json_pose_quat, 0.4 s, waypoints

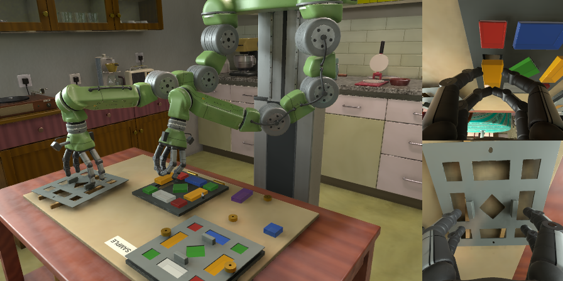R 638 -331 57, 0 0 -100, 15 -99 0, 110, tips 18 -63 147, 18 63 147, -18 63 147, -18 -63 147. L 469 -118 57, 38 0 -92, 1 100 0, 29, tips 19 22 146, 18 -23 146, -18 -6 140, -18 5 140. Base. Camera 1101 660 480, -71 -64 -30, -66 75 -3
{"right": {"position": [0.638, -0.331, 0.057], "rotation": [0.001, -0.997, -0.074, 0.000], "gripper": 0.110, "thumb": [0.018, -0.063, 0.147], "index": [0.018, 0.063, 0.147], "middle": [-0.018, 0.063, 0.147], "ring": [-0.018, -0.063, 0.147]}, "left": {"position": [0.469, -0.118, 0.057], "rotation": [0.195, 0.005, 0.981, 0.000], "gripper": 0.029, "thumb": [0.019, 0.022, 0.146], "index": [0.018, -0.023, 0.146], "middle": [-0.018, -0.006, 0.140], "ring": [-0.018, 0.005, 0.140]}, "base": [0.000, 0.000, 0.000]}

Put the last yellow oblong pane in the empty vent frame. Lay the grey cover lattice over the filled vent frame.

{"right": {"position": [0.639, -0.330, 0.043], "rotation": [0.001, -0.997, -0.074, -0.001], "gripper": 0.086, "thumb": [0.018, -0.050, 0.147], "index": [0.018, 0.050, 0.147], "middle": [-0.018, 0.050, 0.147], "ring": [-0.018, -0.050, 0.147]}, "left": {"position": [0.469, -0.117, 0.042], "rotation": [0.206, 0.008, 0.979, 0.001], "gripper": 0.030, "thumb": [0.019, 0.023, 0.146], "index": [0.018, -0.024, 0.146], "middle": [-0.018, -0.007, 0.141], "ring": [-0.018, 0.007, 0.141]}}
